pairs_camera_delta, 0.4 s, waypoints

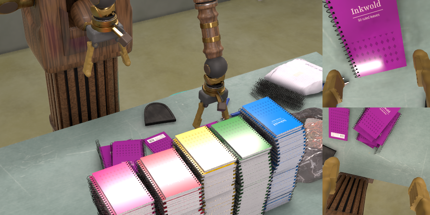R -146 -112 1401, -1 80 60, -88 27 -39, 100. L 165 42 1732, -1 80 60, -88 27 -39, 100. Camera 1108, 1 -80 -60

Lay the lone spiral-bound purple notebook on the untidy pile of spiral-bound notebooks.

R: position x=+0 y=+0 z=+0 rotation rx=+0.0 ry=+0.0 rz=+0.0 | L: position x=+0 y=+25 z=+18 rotation rx=-0.1 ry=+0.0 rz=+0.0
